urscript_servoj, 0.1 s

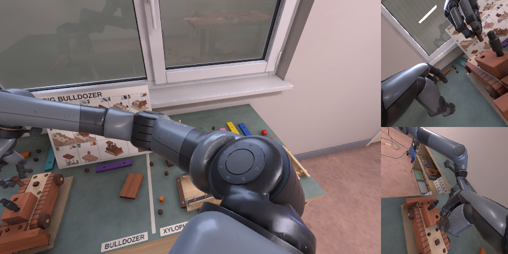R joints 62 29 -38 69 86 -79 -47, 665 -40 191, 1 3 -100, 9 100 3, 13, tips 17 32 123, 25 60 124, 6 62 125, -14 43 56. L joints 40 23 -17 74 57 -53 -28, 742 123 126, 24 -24 -94, -68 65 -34, 35, tips 17 -11 123, 27 -81 125, 6 -44 75, -13 -41 67. Torso joints 675. Base. Head -58 42. Camera 95 -70 637, 39 -63 -67, -85 -53 0
servoj([1.0815, 0.5125, -0.6551, 1.2052, 1.4975, -1.3714, -0.8122]) # right
rq_move(222) # right
set_thumb([0.017, 0.032, 0.123]) # right
set_index([0.025, 0.060, 0.124]) # right
set_middle([0.006, 0.062, 0.125]) # right
set_ring([-0.014, 0.043, 0.056]) # right
servoj([0.6929, 0.3959, -0.2916, 1.2830, 0.9960, -0.9286, -0.4869]) # left
rq_move(163) # left
set_thumb([0.017, -0.011, 0.123]) # left
set_index([0.027, -0.081, 0.125]) # left
set_middle([0.006, -0.044, 0.075]) # left
set_ring([-0.013, -0.041, 0.067]) # left
set_torso([0.675])
set_base([0.000, 0.000, 0.0000])
set_head([-1.0110, 0.7319])

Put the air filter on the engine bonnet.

servoj([1.1422, 0.4261, -0.6739, 1.0769, 1.5090, -1.3828, -0.9017]) # right
rq_move(255) # right
set_thumb([0.018, 0.050, 0.117]) # right
set_index([0.025, 0.053, 0.122]) # right
set_middle([0.006, 0.049, 0.119]) # right
set_ring([-0.013, 0.043, 0.056]) # right
rq_move(162) # left
set_thumb([0.017, -0.010, 0.123]) # left
set_index([0.026, -0.080, 0.125]) # left
set_middle([0.006, -0.043, 0.075]) # left
set_base([0.000, 0.000, 0.0002])
